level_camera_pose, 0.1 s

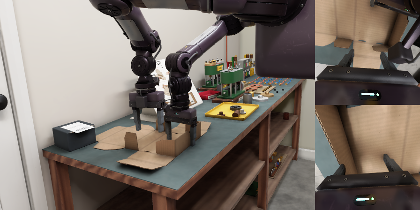R 63 384 999, -2 100 1, -82 -3 58, 91. L -45 301 913, 2 100 -3, 89 -3 -45, 74. Base. Camera 397, -1 24 97, 100 6 0
R516596500498600501418497558091 L489575478502600497589497455074 B500500500

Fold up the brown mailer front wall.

R516599500500600500419500559090 L485575479505600494595493470034
